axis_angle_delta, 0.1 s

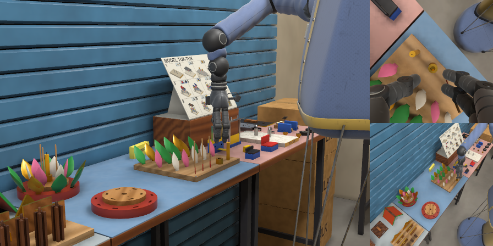R 438 -438 109, -1 0 -100, -28 96 0, 40, tips 0 -32 177, 15 30 178, -15 30 178. Base. Camera 274 1370 503, 16 -97 -19, -99 -16 -1

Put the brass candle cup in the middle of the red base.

position: -0.2 0.1 -4.1; rotation: 0.30 -0.96 0.01 0.4; gripper: 4.0; thumb: 0.0 -0.1 0.0; index: 0.0 0.0 0.0; middle: 0.0 0.0 0.0
base: 0.0 0.0 0.0
